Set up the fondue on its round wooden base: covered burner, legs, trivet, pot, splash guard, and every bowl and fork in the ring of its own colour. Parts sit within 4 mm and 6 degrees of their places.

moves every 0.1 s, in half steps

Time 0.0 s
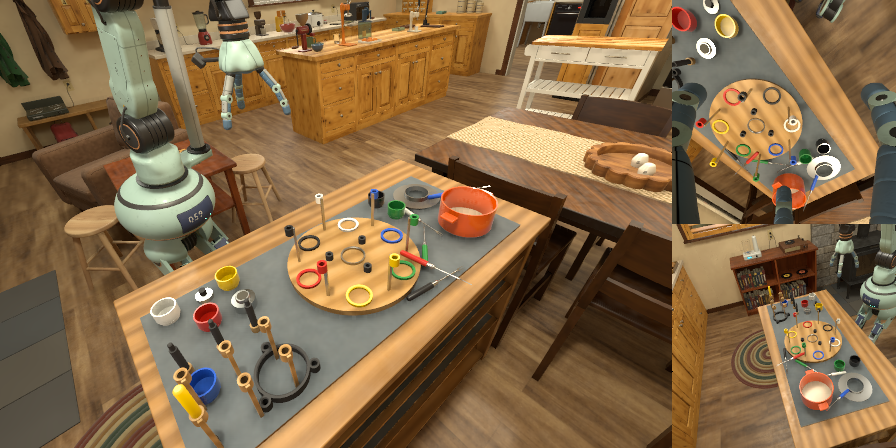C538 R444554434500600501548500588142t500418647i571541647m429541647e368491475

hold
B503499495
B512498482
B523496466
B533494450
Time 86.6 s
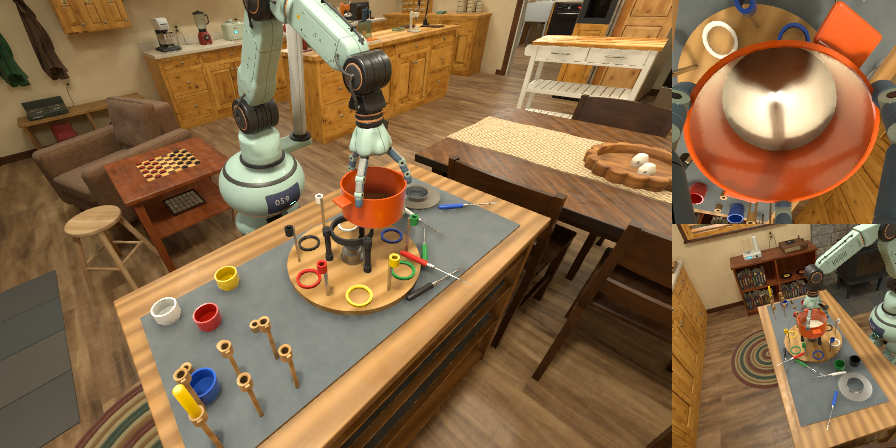C538 R511596412505600498555495417142t500415644i575542644m426542644e457500475

R434508477
R450506482i454476507m546477507
R468502488
R487498495499500502500
R497496501
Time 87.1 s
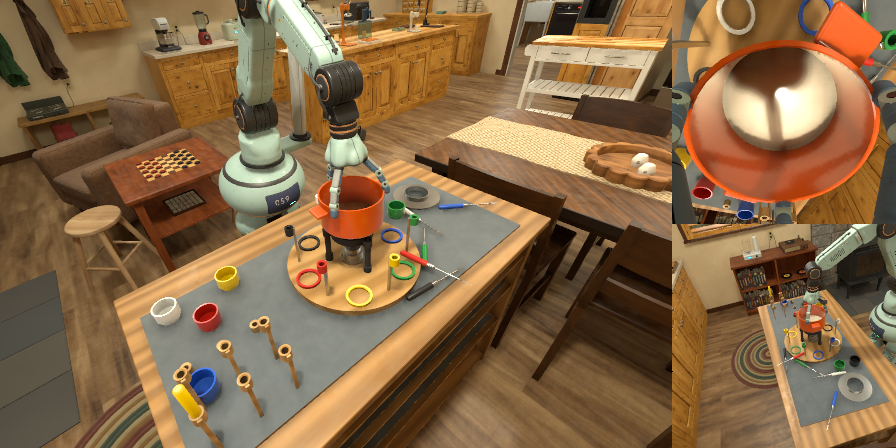C538 R499599407505600497555495416142t500415644i575542644m426542644e453499475

hold
hold
R499500502
R499508502
R501512503
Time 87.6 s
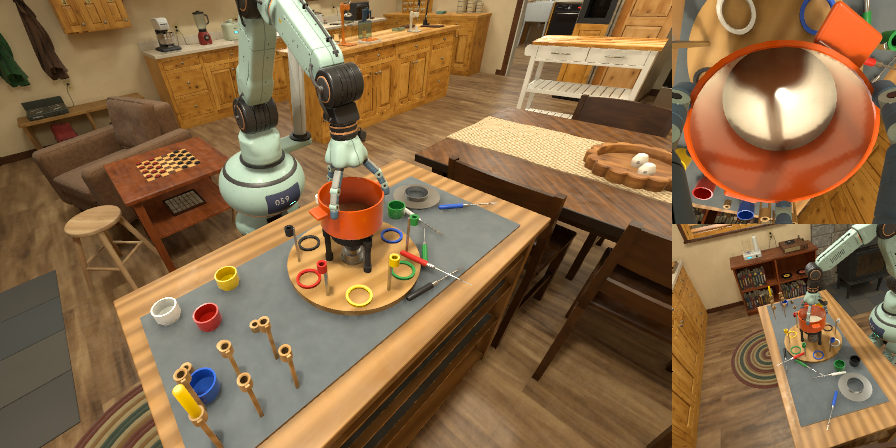C538 R499600408505600497555495416142t500415644i575542644m426542644e453499474

R501512503
R500512500
R498512499
hold
R499498502
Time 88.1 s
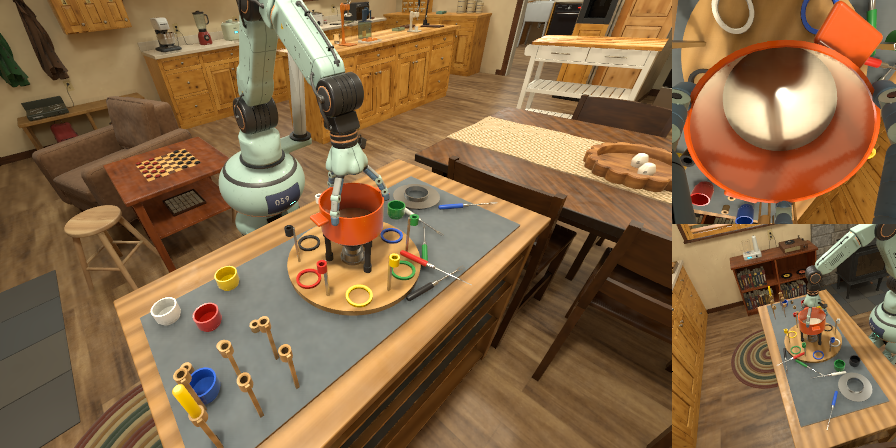C538 R499604407505600497555495416142t500415644i575542644m426542644e454500473

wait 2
R499502502t501515504i477488507m523489507
Rt500499500i500500501m500500501
R500500500t500498500i502501499m498501499
R500494500t500496499i503502498m497501498
R500470500t500490493i506504494m494503494
R500448500t500491494i508505493m492505493
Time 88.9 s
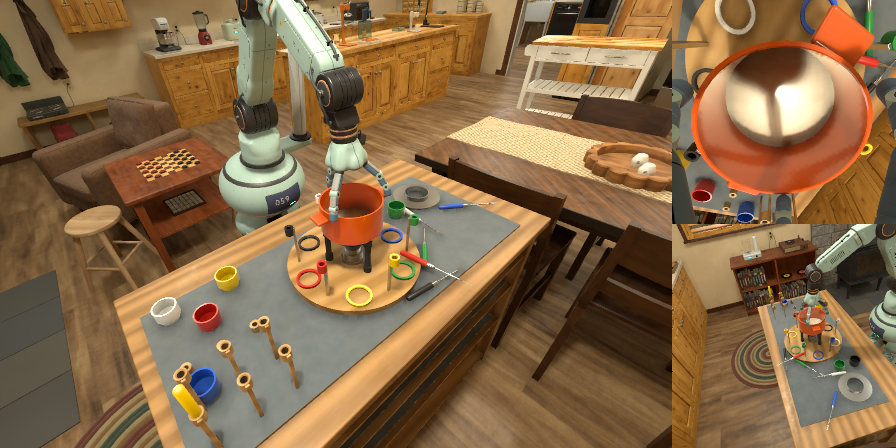C538 R499600408505600497555495416142t500408640i580546640m421545640e454500474

R500460500t500495497i504503497m496503497
R500486500t500501501i499500501m501500501
hold
Rm502499502
R503498502t500507504i496498503m503498503
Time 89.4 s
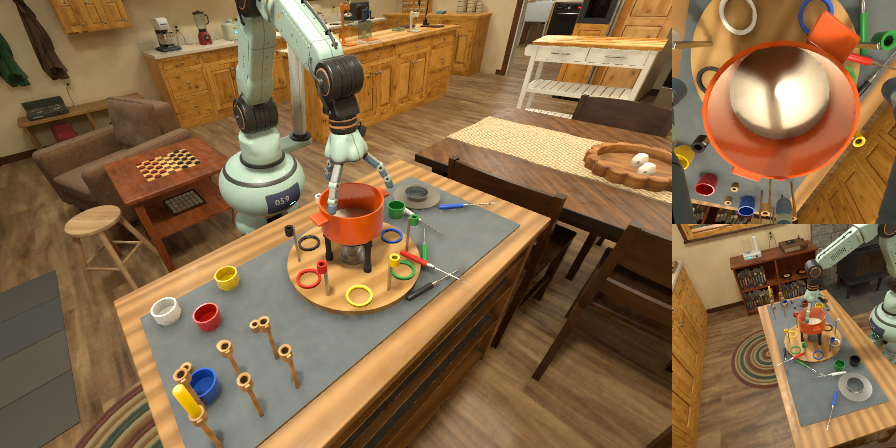C538 R499597408505600497555495416142t500407639i581547639m419547640e453498476

R516486512500498500500t500511507i490494507m509495507
R533474527t500510507m510494507
R552472550499498502500t500509504i490494505m511494505
R566476569501498503500t500508501i491495502m512493502
R570490581501496503500t500507500i490494501m511494500
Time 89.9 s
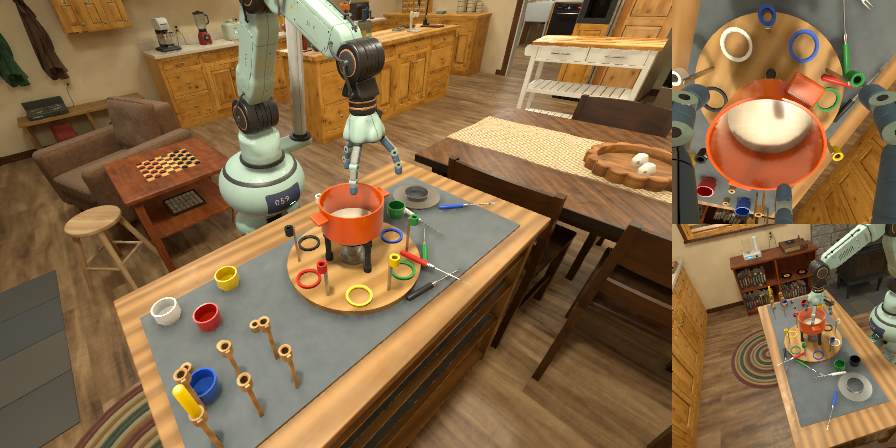C538 R511591420503600497556496417138t500422647i567539646m435538647e454497481

R569504588i489494501m510494500
R562516591502498501500t500504500i489494500m510494500
R558524590t500509500i490494500m510494500
R555532587503498499500t500510500i490494500m509495500
R555540587t500509500i496498500m504498500
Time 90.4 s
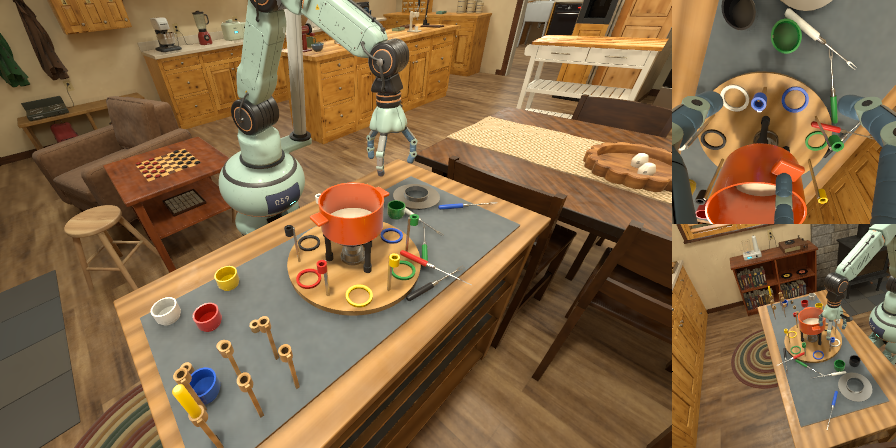C538 R528597444502600498558497419107t500434647i552530647m449529647e460497487

R555546584502498501500t500508500i496498500m503499500
R556550582502498501500t500508500
R555556575t500500501i494496500m506496500
R556562571503498499500t500510500i481489498m519489498
R558568567t500502500i496498500m503498500
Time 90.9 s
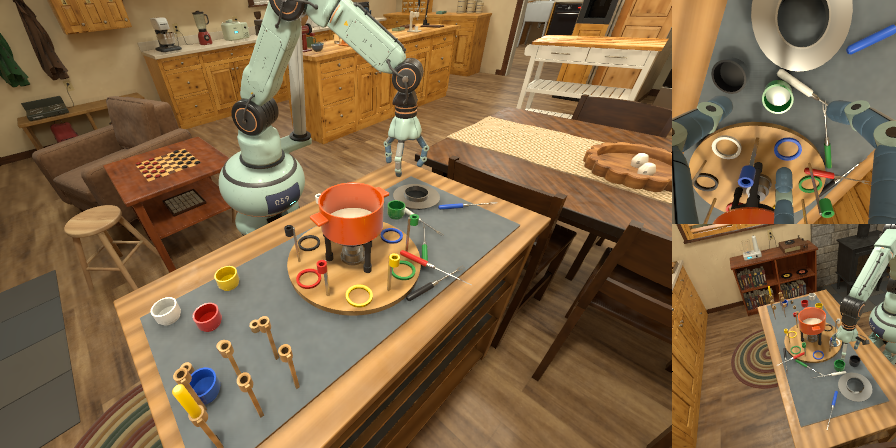C538 R543612464501600498559498419083t500444647i540523646m460523646e472502490

R558572563502498501500i505503500m495503500
R557574557502496501500
R553576552m493504500
R546580551
R540578547500498500500
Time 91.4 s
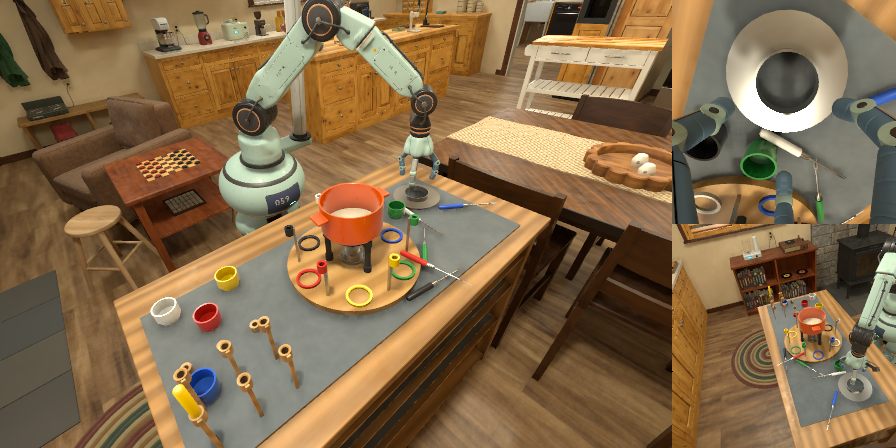C538 R557633479499600499561500420098t500443647i549528647m451528647e490515492

R527568537
R514552527503498499500
R505530515
hold
hold
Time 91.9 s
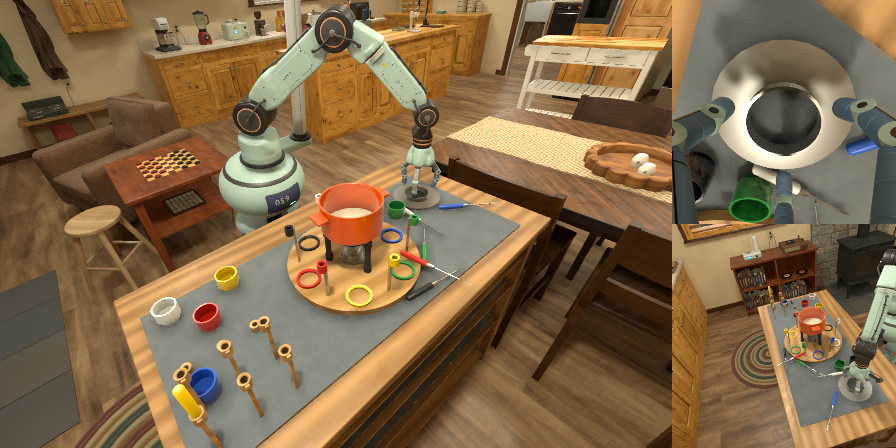C538 R560642484499600500562500421098t500443647i549528647m451529647e497522494

hold
hold
R500512500
R500524500
R500530500499500502500
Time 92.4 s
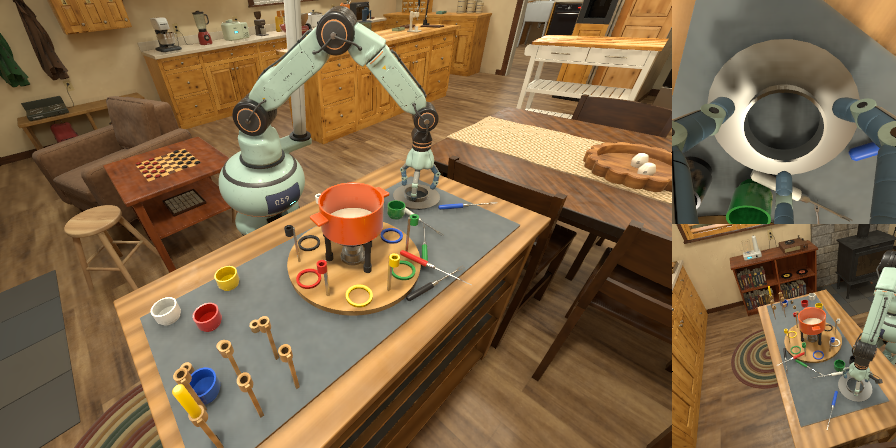C538 R560646484499600500562500421098t500443647i549528647m451529647e498523494

R501524498
R500514500
hold
hold
hold
Rt500513500i490494500m510494500
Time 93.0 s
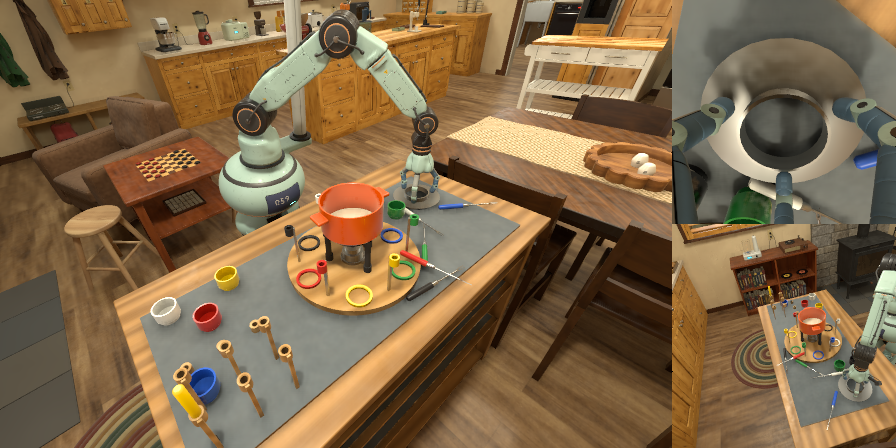C538 R560648484499600499562500421098t500443647i549528647m451528647e499526493

hold
Ri490494500m510494500
Rt500499499i498499500m501500500
Rt500505499i492496499m508495499
Rt500512498i485491497m516490497
Rt500517497i479488495m522487495
hold
R500488500
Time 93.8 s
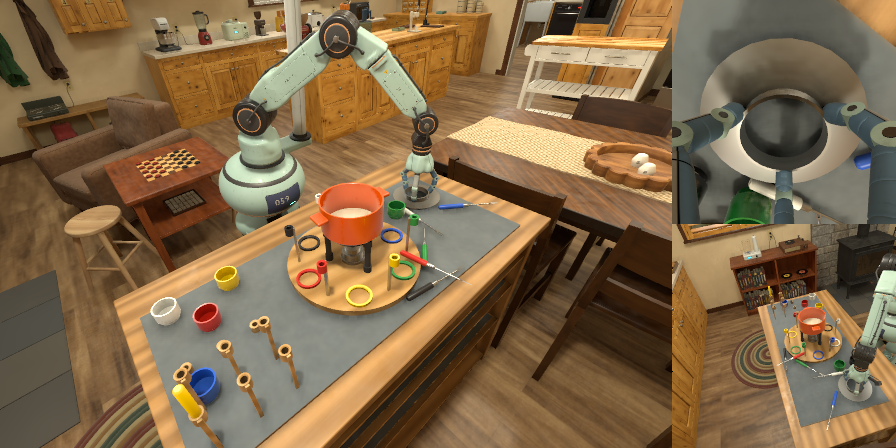C538 R560648484499600499562500421079t500452647i541523646m458524646e499526493

R501468498
R498448496
R490434489
R478426475500502500500
R462422459
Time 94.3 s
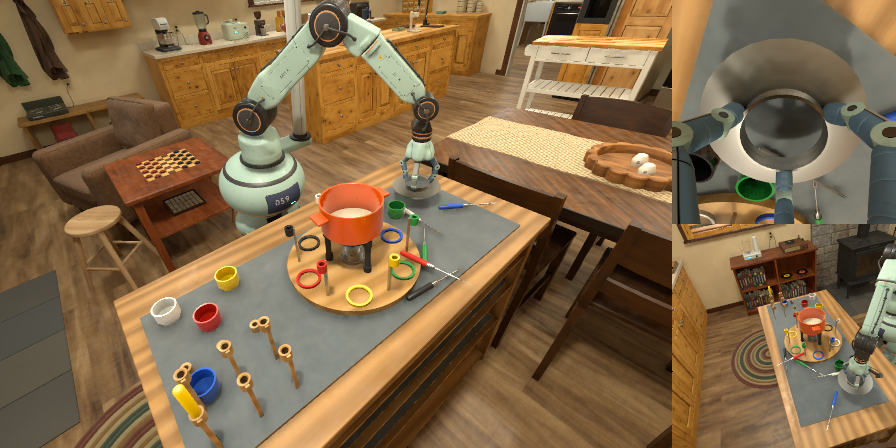C538 R558634481499600499561500421079t500452646i541523646m458524646e492517493

R448420446500502500500
R444424438500502500500
R441426439
R440426441499502502500
R438424440499504502500
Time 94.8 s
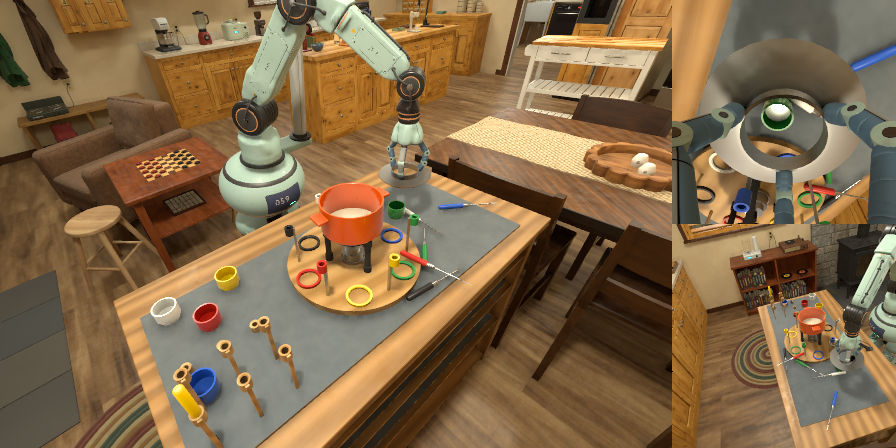C538 R543614466500600500560500420079t500452646i541523646m458524646e474503490

R438426440
R438428440m520487496
R437430437
R437436434499502502500
R436442427
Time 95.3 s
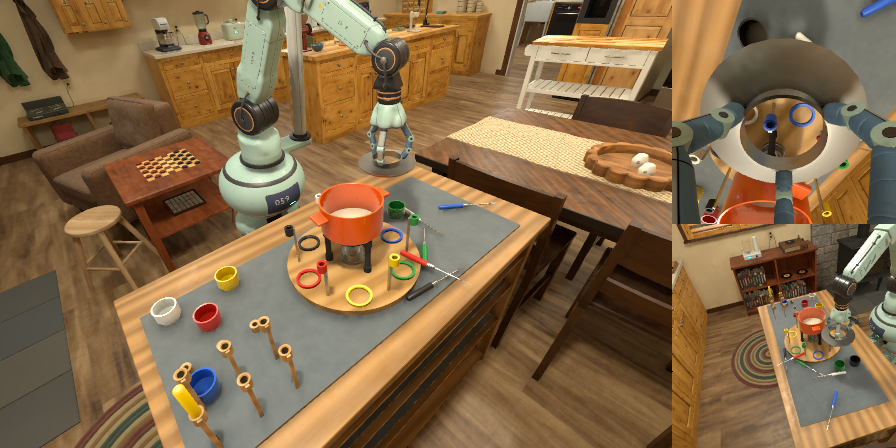C538 R525595449500600500559500419079t500452646i541523646m458524646e458495490

R436452420499504502500
R437462414
R440474409500504500500
R442484405500504500500
R445498404499504502500
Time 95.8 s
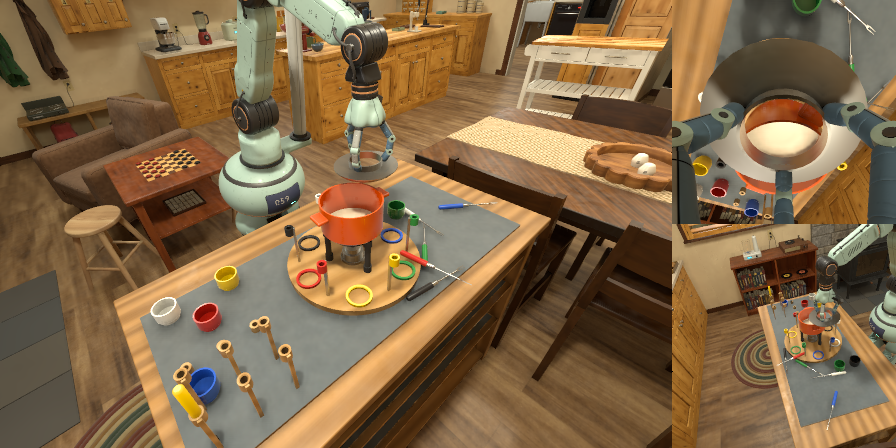C538 R508586426500600500556500417079t500452646i541523646m458524646e452495485

R451512406
R462526419499502502500
R475536443
R487532467
hold
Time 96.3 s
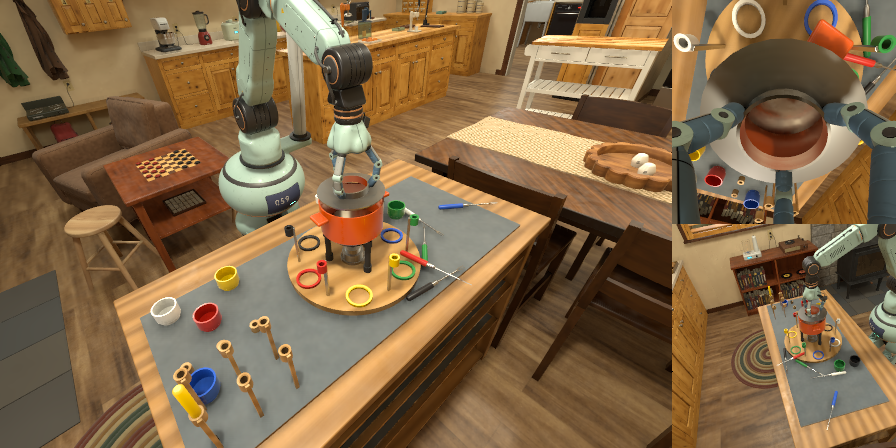C538 R499592408500600500555501416079t500452646i541523646m458524646e454499475

R498502499
Ri481488496m520486496
R500500500
R502502501
R502506501
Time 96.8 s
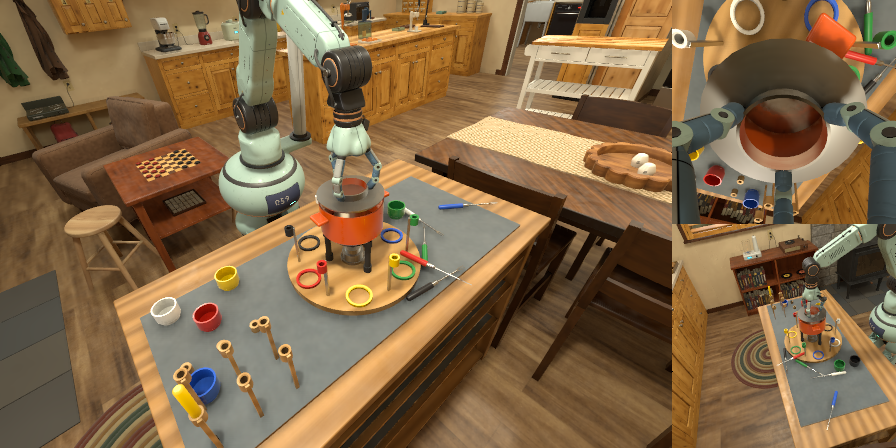C538 R499593408499600500555500416079t500452646i540523646m458524647e454499475

R501510503
R500514500
R500516500
R500516500
R500510500
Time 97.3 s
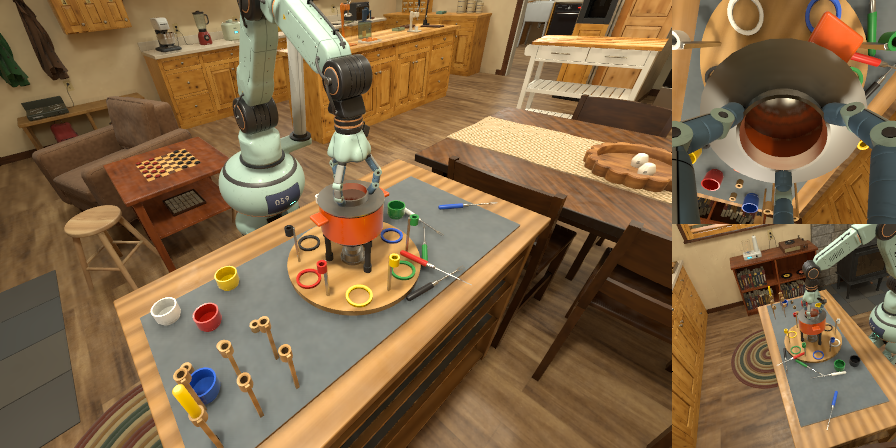C538 R499597408499600500555500416079t500452646i540523646m458524647e455500474

R500504500
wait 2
Rt500508499i490494498m510493498
Rt500499500i500500501m500500501
R500498500t500498500i502501500m498501500
R500492500t500496500i504502500m497502500
R500474500t500493500i507504500m494504500
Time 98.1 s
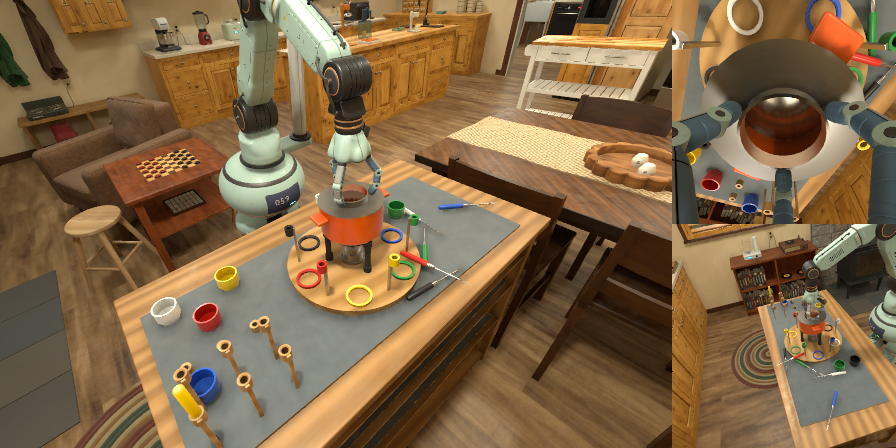C538 R499596408499600500555500416086t500449647i543525647m455525647e455500474

R494456499
R467456492506504501500m497502500
R438466486512508500500t500499500
R411482484514510499500
R399494486513508501500
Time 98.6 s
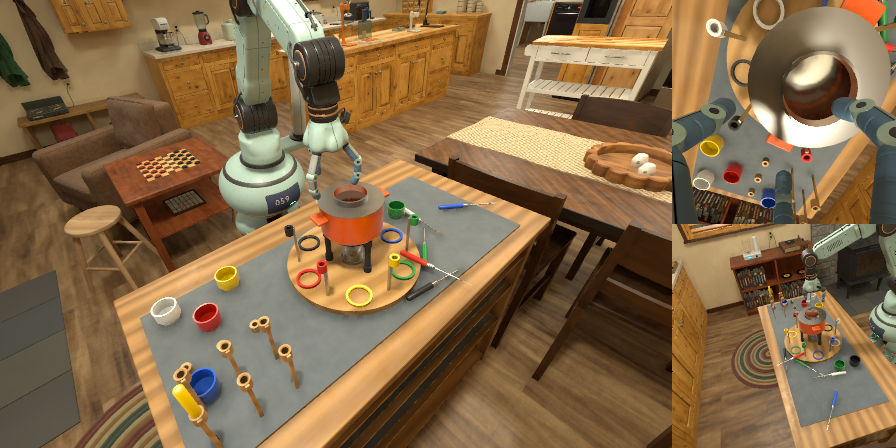C538 R484587405500600508550507414096t500444647i549528647m451528647e449498475

R396510491511506502500
R396524494507504500500
R397532497504504500500
R397538497506504501500
R403544495506504501500
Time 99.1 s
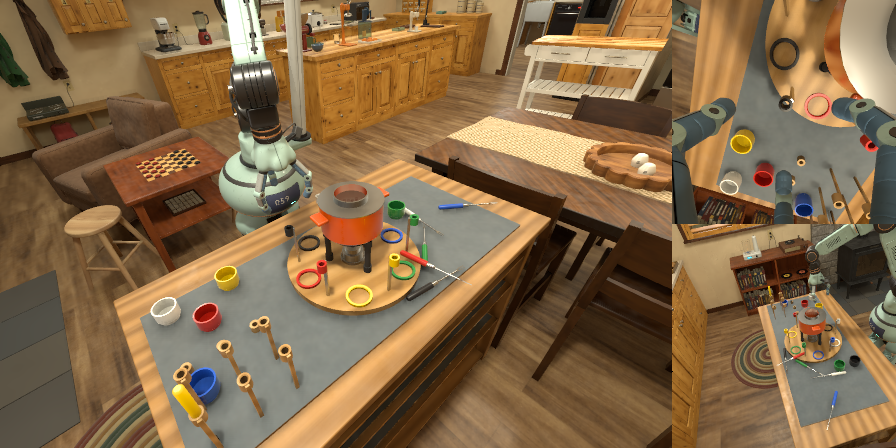C538 R457595404502599515547512412096t500444647i549528647m451528647e441497473

R405550492506504501500
R408554490508504502500
R414560484508506502500
R422568474509506501500
R430576470511506502500
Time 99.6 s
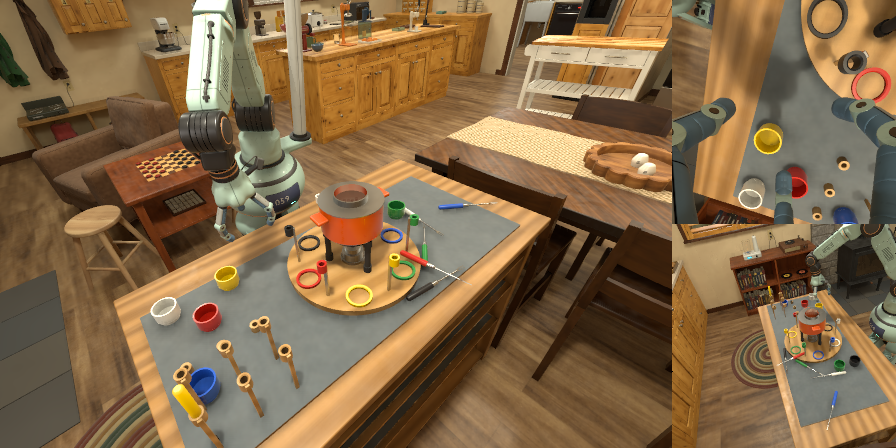C538 R433611400503597523542519411096t500444647i549528647m451528647e434503461

R437580469509506501500
R439582470504504500500
R442582472502502501500
R446578477502502501500
R456568483
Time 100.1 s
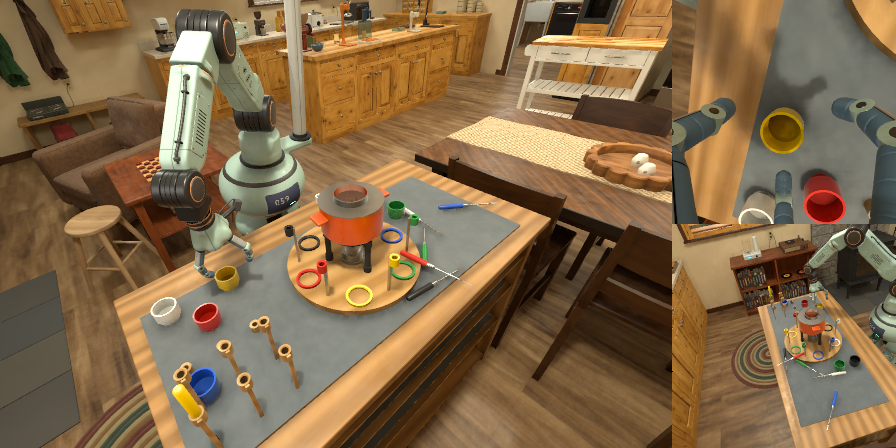C538 R418633393504596527539524411096t500444647i549528647m451528647e427517444

R468554488
R484530492
hold
hold
hold
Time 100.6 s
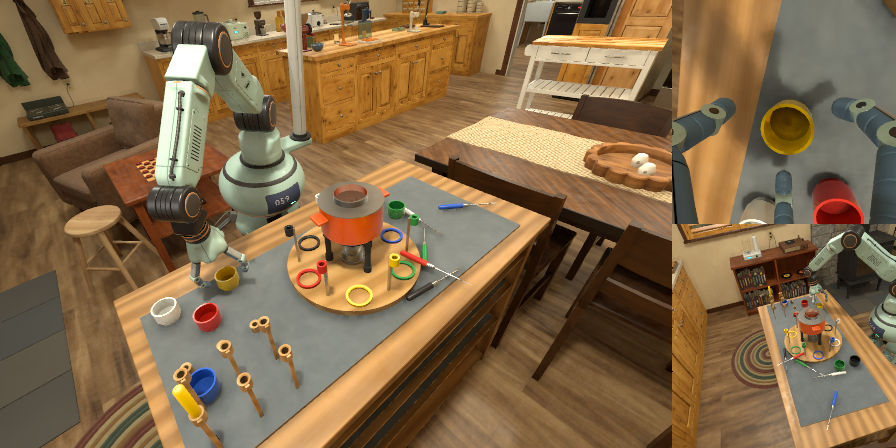C538 R415638392503596527539523411096t500444647i549528647m451528647e425522440

R500518500t500512500i490495500m510495500
R498534499
R498538499t500511500i490494500m510495500
R501532498t500503499i495497499m505497499
R501522498t500502500i497498500m503498500
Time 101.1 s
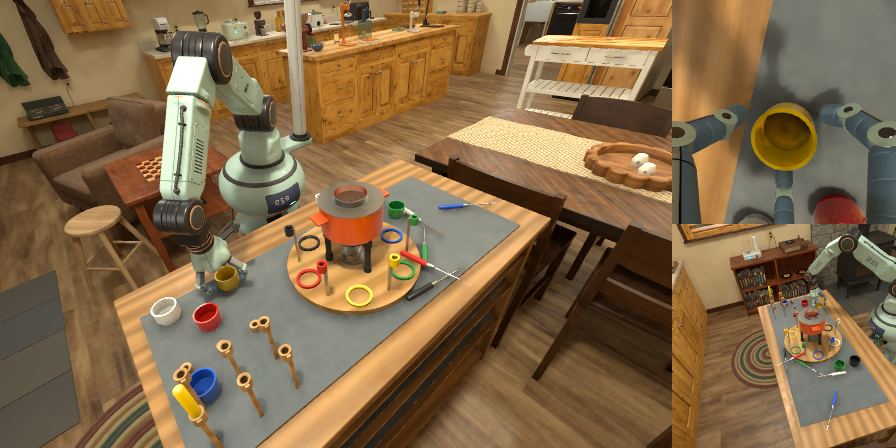C538 R414646392503596527539524411072t500456646i538522646m462522646e424526437

Rt500506500i493496499m507495499
R500500500t500500501i499500500m500499500
Rt500499500i501500500m499501500
Rt500506500i496497500m505498500
Rt500512500i490494500m510495500
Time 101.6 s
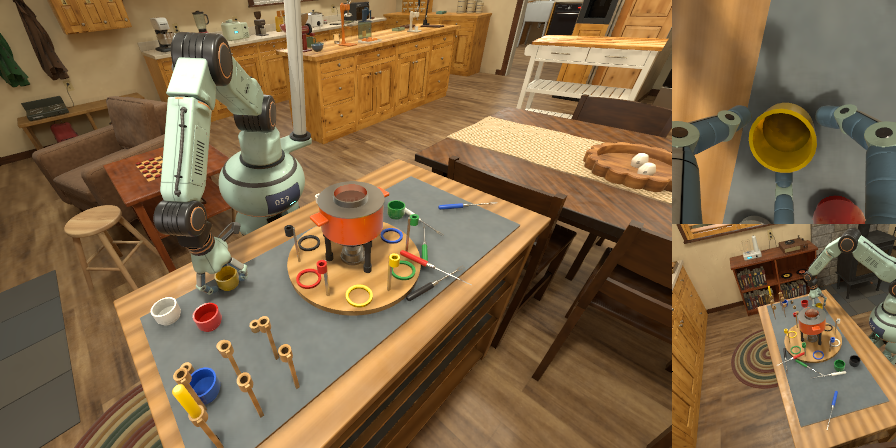C538 R414647391503596527539523411063t500461647i534519646m466520646e424526436

Rt500512500m510494500
Rt500509500i490494500m510494500
Rt500504499i496498499m504498499
Rt500509497i490494496m510494496
Rt500514495i484491493m516490493
Rt500514495i483490493m517489493
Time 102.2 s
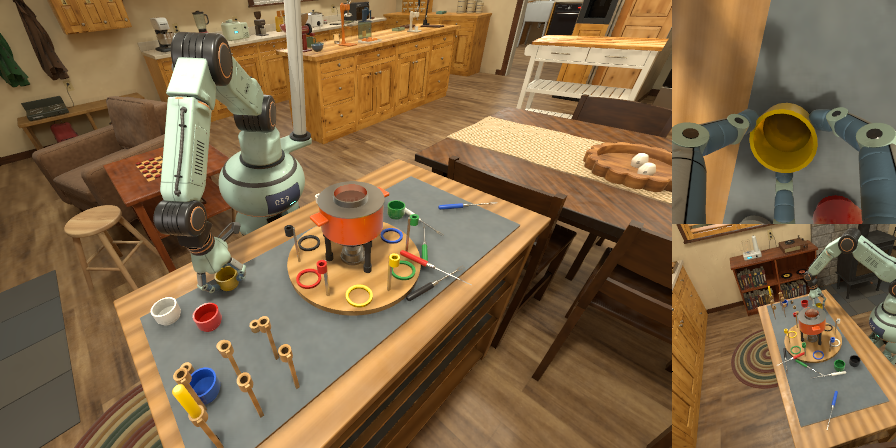C538 R414647391503596527539523411052t500467647i529517647m471517647e424526436

R500496500
R506476494
R514454485
R538452464
R562462446
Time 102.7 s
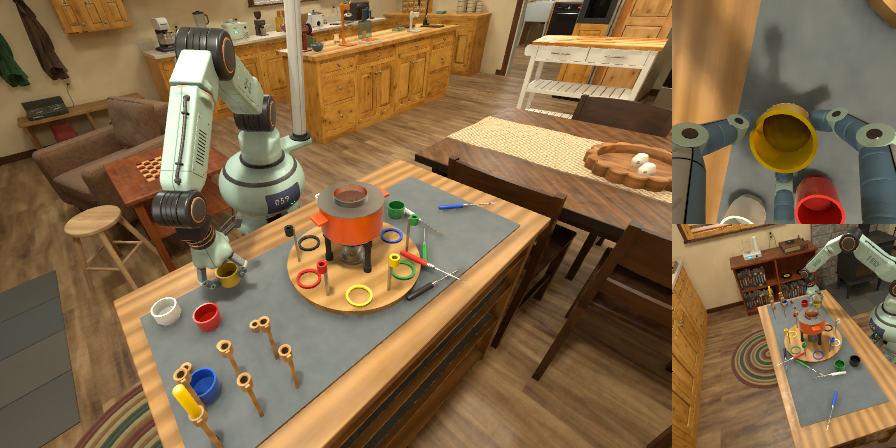C538 R420638386503596527539523411052t500467647i529517646m470517647e426524438

R580468440
R588466443
R589458456
R590448465
R592440475
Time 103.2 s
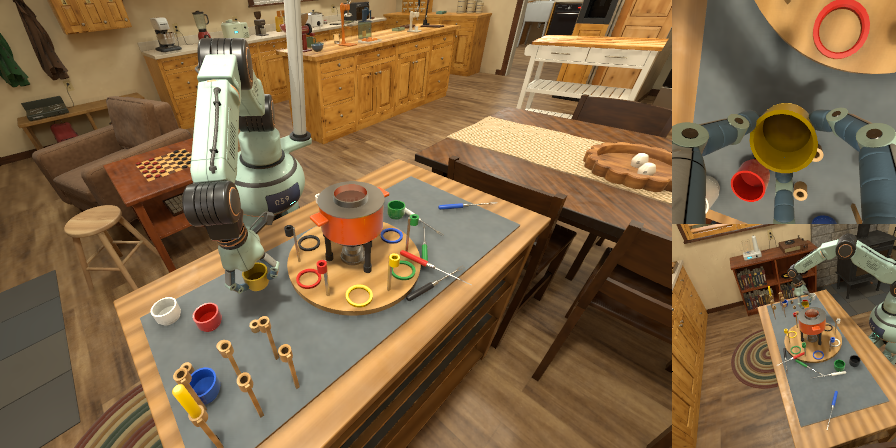C538 R444626373503596527539524411052t500467647i529517646m470517647e437530435

R589434483
R587432491
R586432496
R590436498
R593442497
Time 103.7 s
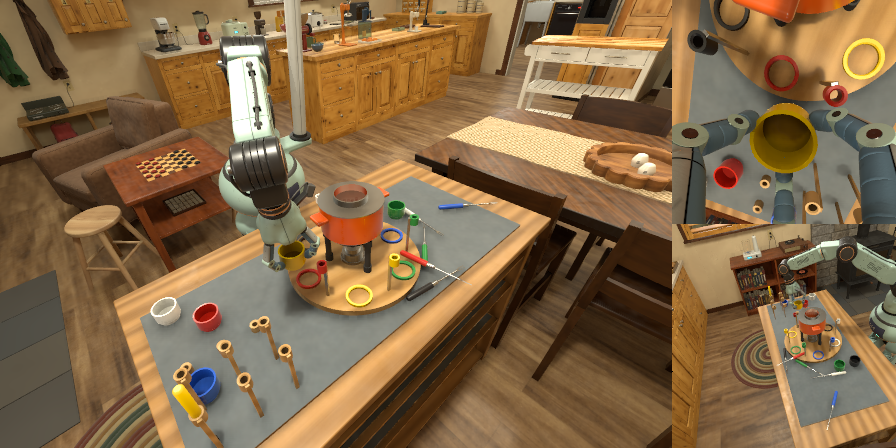C538 R468609371503596527539524411052t500467647i529517646m470517647e447529437

R598454496
R601474490501500498500
R599512487
R591546484m517491494
R572574489
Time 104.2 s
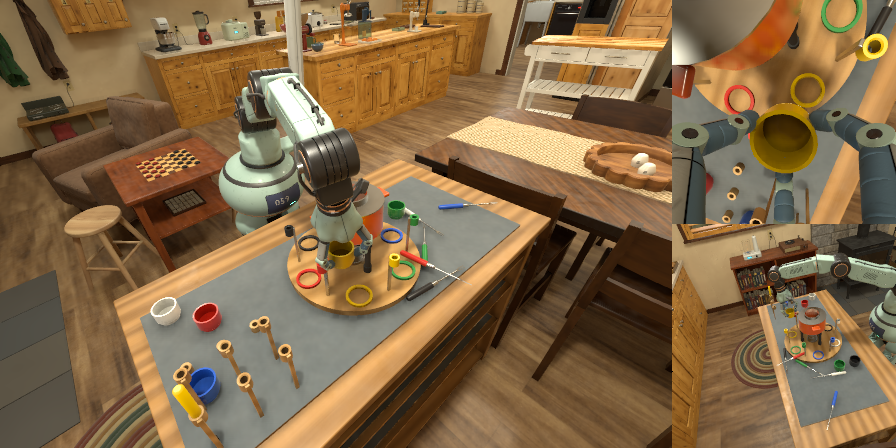C538 R494610368503596527540524411052t500467647i529517646m471518647e459545433

R553592497
R535598504
R522598511
R511584516
R502564515
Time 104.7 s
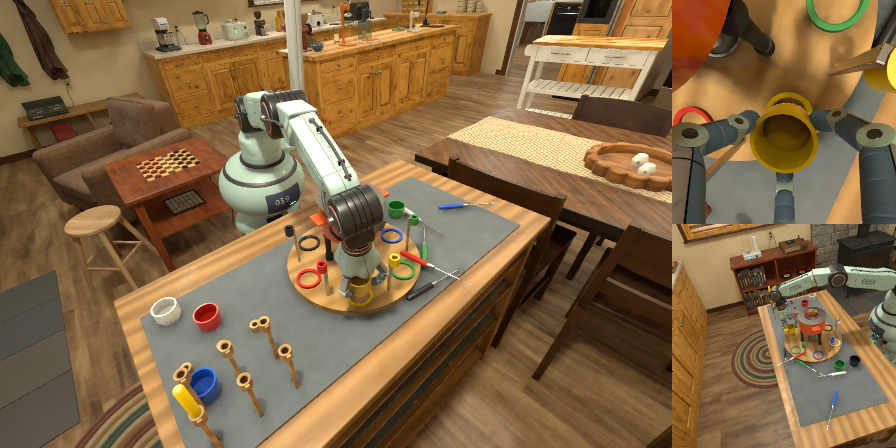C538 R501635371503596528540524411052t500467647i529517646m471518647e465557431

R499534509
hold
hold
hold
R500506500497500501500
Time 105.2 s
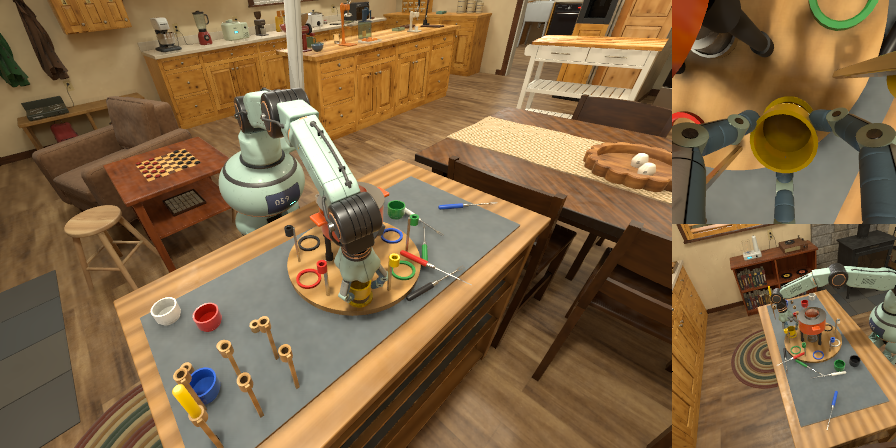C538 R501638371503596527540523411052t500467647i529517646m471518647e465556431

R499514502495500501500
R499516502
R502516501
hold
R500504500
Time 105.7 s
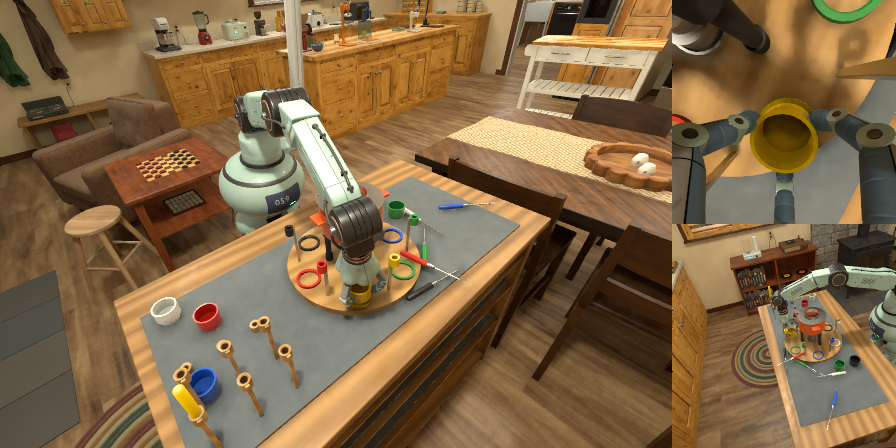C538 R501642371503597525539522411052t500467647i529517646m471518647e466556432

hold
hold
R500498500t500510497i487492495m513492495
Rt500503499i496497499m505497499
R500498500t500499500i501500500m499501500
R500492500t500497500i503502500m497502500
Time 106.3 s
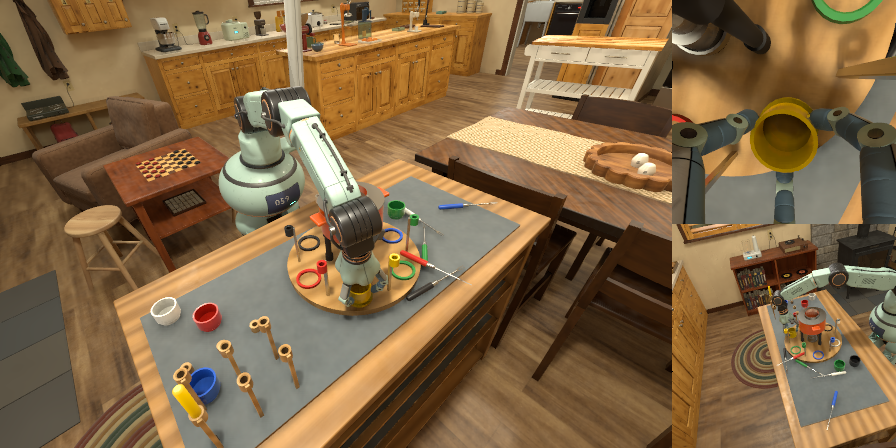C538 R501641371503597525539522411055t500465647i531518647m469519647e466556432

R500468500t500495500i504503500m496502500
R498442499t500491500i507504500m492504500
R488430497499500497500t500493500m494502500
R475430495498500496500t500496500i503502500m496501500
R458424492497500493500m499500500
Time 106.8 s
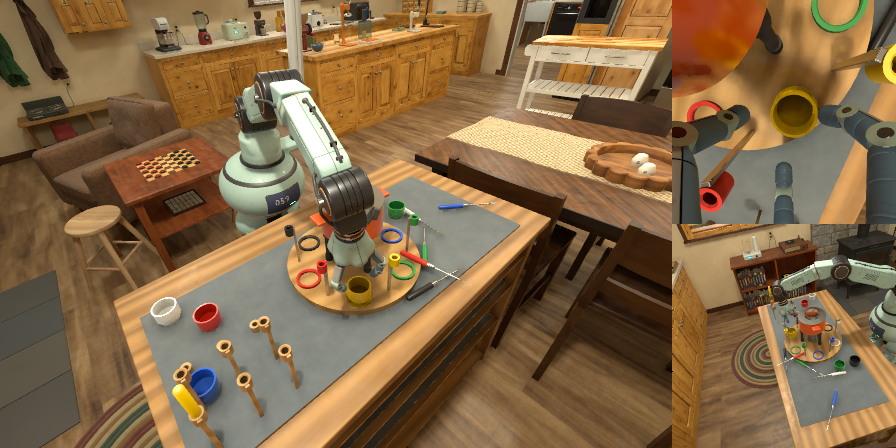C538 R497625371505597523540520410070t500457647i537522647m463521647e463547434

R442420488497502493500
R423430484495502492500
R408450482495500492500
R397478481497500493500
R394504483498500496500
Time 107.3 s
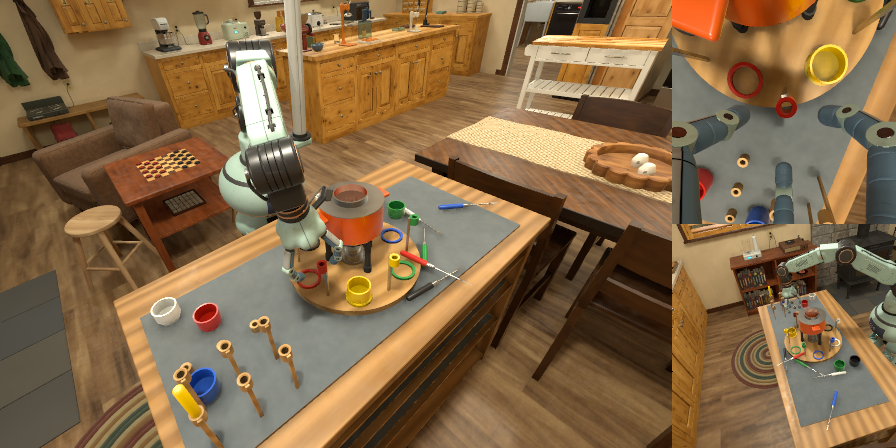C538 R474612366512597519540513409070t500457647i537522647m463521647e450532436

R394522483498500496500
R396530487498500496500
R396534487498502496500
R395534489496502495500
R394530490496500495500
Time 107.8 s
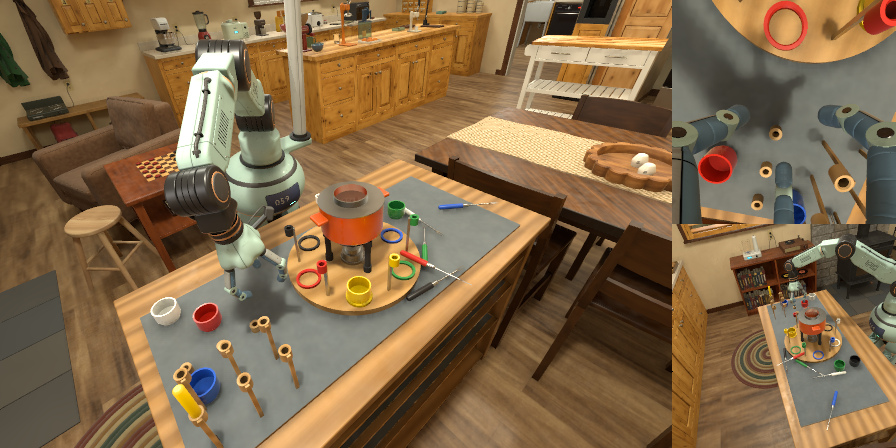C538 R445620363517597516540508409070t500457647i537522647m463521647e435530434

R390526493494500494500
R393528497494502494500
R396532499495502492500
R404544496495500492500
R414554495496500495500
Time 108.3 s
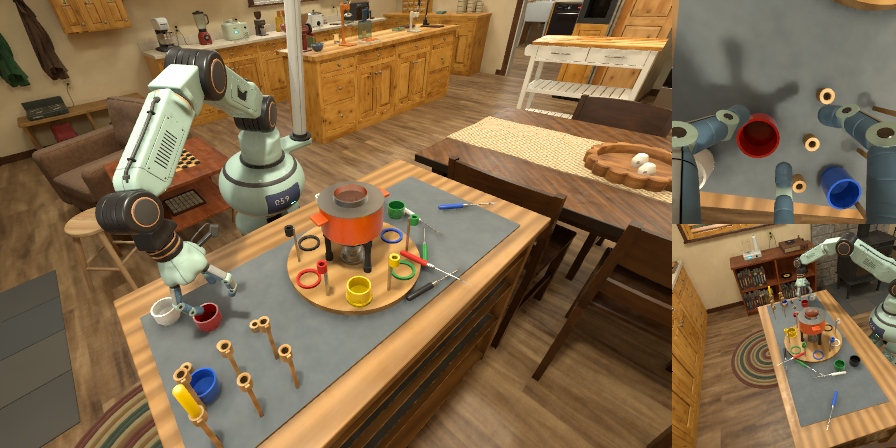C538 R418630362524596512540501408070t500457647i537522647m463521647e420533432

R438554495497500498500
R462548498497500498500
R482530499
hold
hold
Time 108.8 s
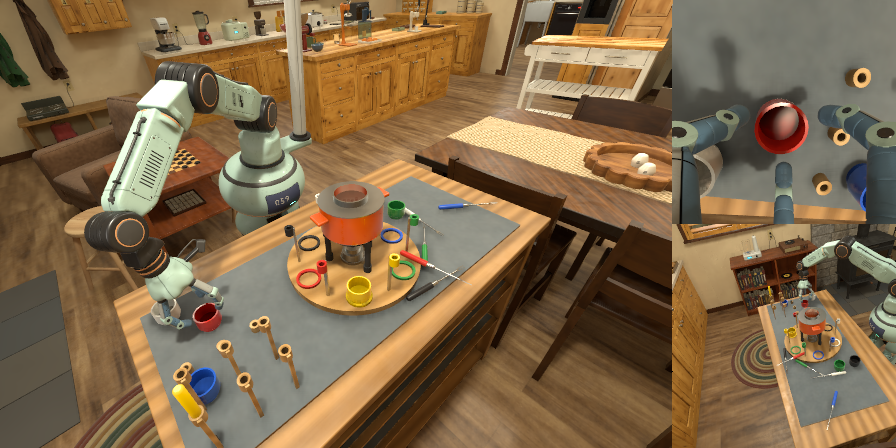C538 R410638361525596510540499408070t500457647i537522647m463521647e414539430

hold
R500518500
R500534500
R501540498
R501532498
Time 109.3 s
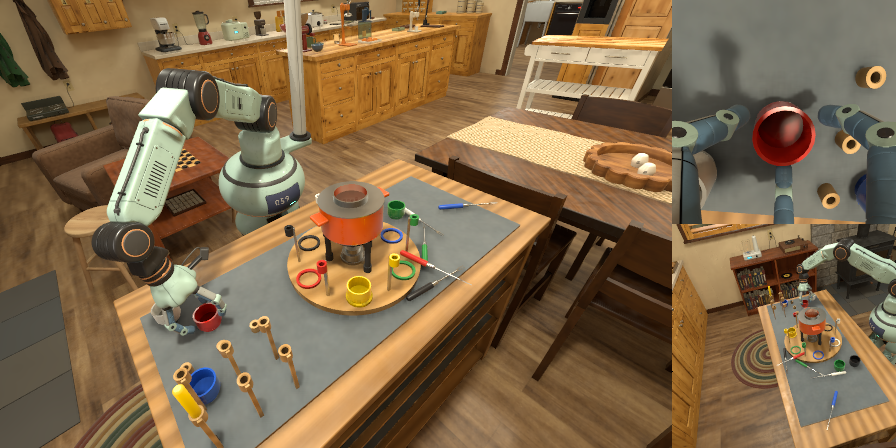C538 R410645361525596510540499408070t500457647i537522647m463521647e414542428

R500520500
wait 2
R500500500
Rt500506500i495497500m505497500
Rt500512500i490494500m511494500
Rt500512500i490494500m511494500
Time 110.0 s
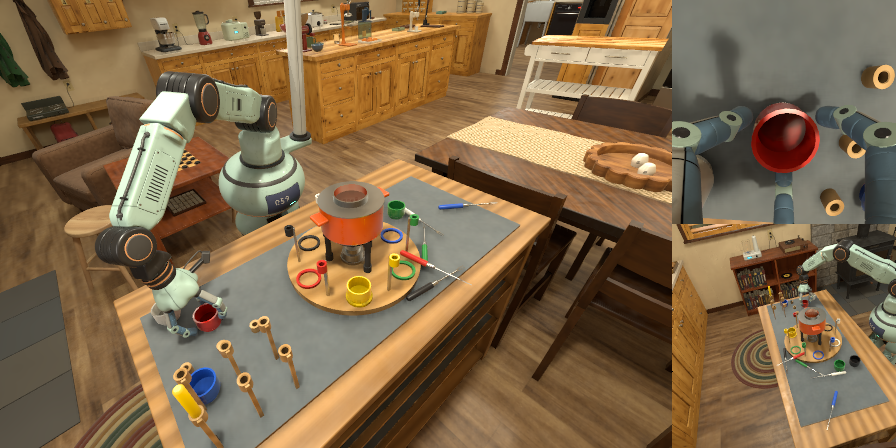C538 R410647361525596510540499408061t500462647i533519647m466519647e414543428

Rt500512500i489494500m511494500
Rt500502499i496498499m504498499
Rt500507497i490494496m510494496
Rt500512495i483490493m516490493
Rt500514495i482490493m518490493
